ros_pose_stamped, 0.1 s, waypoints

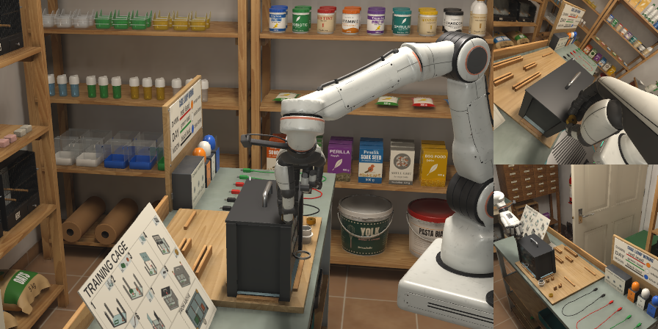R 399 329 244, 0 1 -100, 48 -88 -1, 16, tips 22 48 176, 33 87 178, 9 83 176, -15 61 80, -31 59 72. Base. Camera -323 1701 889, 49 -81 -32, -86 -52 -1
pose: {position: {x: 0.3994, y: 0.3289, z: 0.2440}, orientation: {x: -0.969, y: -0.249, z: -0.002, w: 0.004}}
gripper: {position: 0.0163}
thumb: {thumb_x: 0.0223, thumb_y: 0.0475, thumb_z: 0.1762}
index: {index_x: 0.0335, index_y: 0.0868, index_z: 0.1781}
middle: {middle_x: 0.0085, middle_y: 0.0834, middle_z: 0.1764}
ring: {ring_x: -0.0146, ring_y: 0.0608, ring_z: 0.0797}
little: {little_x: -0.0311, little_y: 0.0592, little_z: 0.0722}
base: {forward: 0.0000, left: 0.0000, turn_left: 0.000}

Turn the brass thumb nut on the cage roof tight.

pose: {position: {x: 0.4012, y: 0.3288, z: 0.2441}, orientation: {x: -1.000, y: -0.029, z: 0.000, w: -0.001}}
gripper: {position: 0.0012}
thumb: {thumb_x: 0.0258, thumb_y: 0.0711, thumb_z: 0.1687}
index: {index_x: 0.0311, index_y: 0.0718, index_z: 0.1730}
middle: {middle_x: 0.0085, middle_y: 0.0759, middle_z: 0.1729}
ring: {ring_x: -0.0149, ring_y: 0.0610, ring_z: 0.0796}
little: {little_x: -0.0304, little_y: 0.0590, little_z: 0.0727}
base: {forward: 0.0000, left: -0.0004, turn_left: 0.000}
